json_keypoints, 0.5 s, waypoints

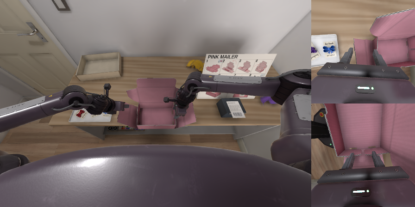R 412 -125 927, 2 10 -99, 100 3 3, 54. L 426 201 992, 46 -18 -87, -17 -98 11, 62. Base. Head 0 60. Camera 117 1 1552, 50 0 -87, 0 -100 0
{"right": {"points": [408.8, -136.8, 1046.3, 374.9, -125.5, 925.9, 448.4, -123.5, 927.9]}, "left": {"points": [371.1, 222.2, 1096.7, 418.9, 160.6, 996.7, 433.2, 240.8, 987.7]}, "base": [0.0, 0.0, 0.000], "head": [0.001, 1.047]}

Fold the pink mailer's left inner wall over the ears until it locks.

{"right": {"points": [410.4, -136.9, 1035.0, 374.0, -125.4, 915.1, 449.4, -123.5, 916.2]}, "left": {"points": [362.5, 281.5, 1056.3, 428.6, 221.3, 966.4, 431.0, 301.9, 951.5]}, "base": [-0.1, 0.0, 0.000]}
